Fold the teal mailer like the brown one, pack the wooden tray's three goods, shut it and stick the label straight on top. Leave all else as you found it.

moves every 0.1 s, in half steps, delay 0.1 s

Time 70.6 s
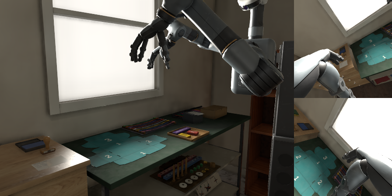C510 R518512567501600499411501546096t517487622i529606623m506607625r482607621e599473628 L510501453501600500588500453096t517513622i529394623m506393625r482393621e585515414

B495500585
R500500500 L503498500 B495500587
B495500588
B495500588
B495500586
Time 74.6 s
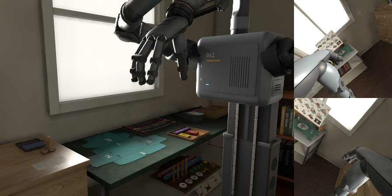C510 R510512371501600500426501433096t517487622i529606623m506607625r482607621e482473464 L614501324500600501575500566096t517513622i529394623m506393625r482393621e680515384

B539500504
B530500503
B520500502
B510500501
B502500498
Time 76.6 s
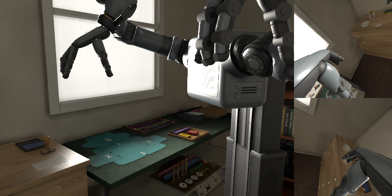C510 R459512419501600500402501480096t517487622i529606623m506607625r482607621e482473514 L525501326500600501598500519096t517513622i529394623m506393625r482393621e612515343

R500500503 L499500502 B500500417
L497500500 B500500415
B500500415
B500500415
B499500417
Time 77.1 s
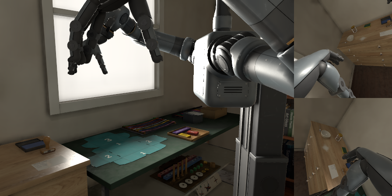C510 R451512457501600500400501508096t517487622i529606623m506607625r482607621e498473538 L488501348500600501600500491096t517513622i529394623m506393625r482393621e580514340

B499500419
B500500421
B500500425
B500500429
B500500434
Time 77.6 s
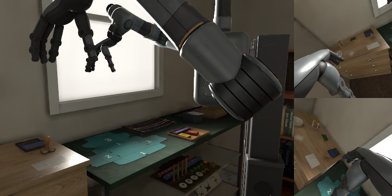C510 R455512496501600499407501537096t517487622i529606623m506607625r482607621e524473560 L458501381501600500592500462096t517513622i529394623m506393625r482393621e544514347

B500500440
R501498498 B500500446
L503500497 B500500451
B500500456
B500500463
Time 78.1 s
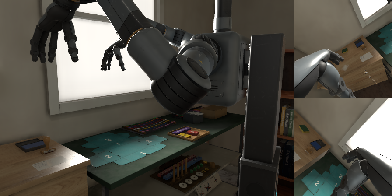C510 R466512524500600499418501557096t517487622i529606623m506607625r482607621e550473573 L443501412501600500581500442096t517513622i529394623m506393625r482393621e515515361

L501500498 B500500471
R500500497 B500500478
B500500485
L501500496 B500500492
hold
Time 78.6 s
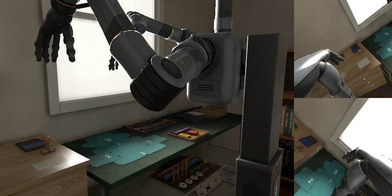C510 R471512533500600499422501563096t517487622i529606623m506607625r482607621e558473575 L439501423500600500577500436096t517513622i529394623m506393625r482393621e508515367

hold
hold
hold
R500500500
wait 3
Lm500507500r500502500
Lm500533495r502520501
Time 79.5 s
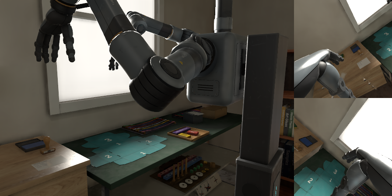C510 R470512533500600499422501563096t517487622i529606623m506607625r482607621e558473575 L439501423500600500577500436096t517513622i529394623m506393625r482393621e508515366

Li500501500m500555474r504551488
Lm500551458r505562459
Lm500529461r503544450
hold
Lm500503492r500502485
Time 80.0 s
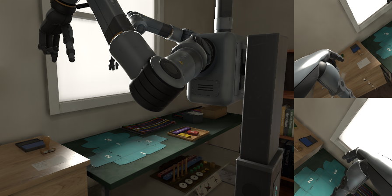C510 R470512533500600499422501563096t517487622i529606623m506607625r482607621e558473575 L439501423500600500577500436072t517513622i529395624m506454586r487459586e508515366

Lm500501494r500501494
Lr500499495
Rm500493500r500499500
Rm500467495r502480501
Rm500445474r504448488
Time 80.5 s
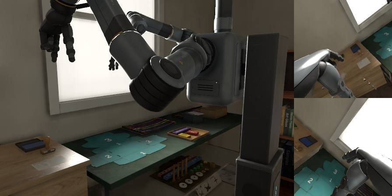C510 R470512533500600499422501563096t517487622i529606623m506602625r482606621e558473575 L439501423500600500577500436071t517513622i529395624m506456575r487460567e508515366

Ri500499500m500449458r505438458
Rm500471461r503458448
Rr501485460
Rm500497492
Rm500499494r500500494
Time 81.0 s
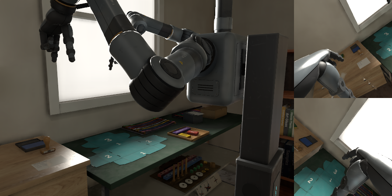C510 R470512533500600499422501563071t517487622i529605624m506544580r487540570e558473575 L439501423500600500577500436071t517513622i529395624m506457575r487460567e508515366

Rr500500498
R501502496497500500500
R500506487489500501500
R499510473477502502500
R498514458466504504500e499522507
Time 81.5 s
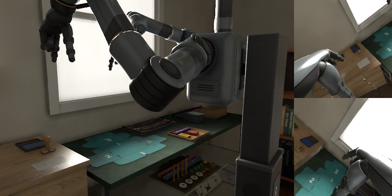C510 R470513531500600496422503563071t517487622i529605624m506544575r487540567e558474575 L439501423500600500577500436071t517513622i529395624m506457575r487460567e508515366

R501514442456504503500e502524510
R503510430443506503500e503536513
R503502420429512502500e506544515
R504488413416518499500e507552516
R504468416407522494500e512558517
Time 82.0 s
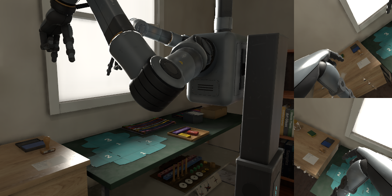C510 R470515513496587452426530560071t517487622i529605624m506544575r487540567e558482578 L439501423501600500577500436071t517513622i529395624m506457575r487460567e508515366

R503446423396528488500e513566516
R499422440386534482500e514574514
R492400468375538473500e524584515
R485388506367542464500e530588511
R475384549359544455500e533592506
